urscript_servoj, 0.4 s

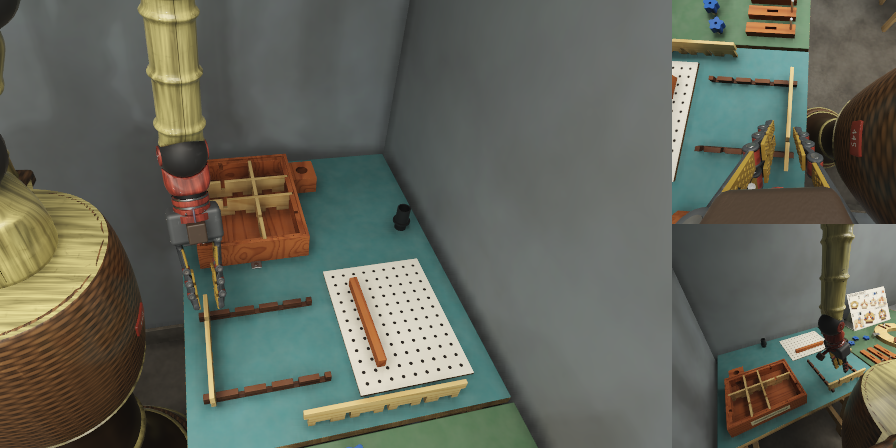R joints -24 23 23 136 96 -22 7, 326 21 995, 7 -37 -93, -98 -21 1, 30. Torso joints 407. Base. Camera 432 -581 1743, 15 72 -68, 99 -14 8
servoj([-0.4233, 0.4021, 0.4098, 2.3822, 1.6708, -0.3791, 0.1175])
rq_move(198)
set_torso([0.407])
set_base([0.000, 0.000, 0.0000])

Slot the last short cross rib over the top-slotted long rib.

servoj([-0.3255, 0.3874, 0.5504, 2.3037, 1.5267, -0.3835, 0.2790])
set_base([0.000, 0.000, 0.0003])
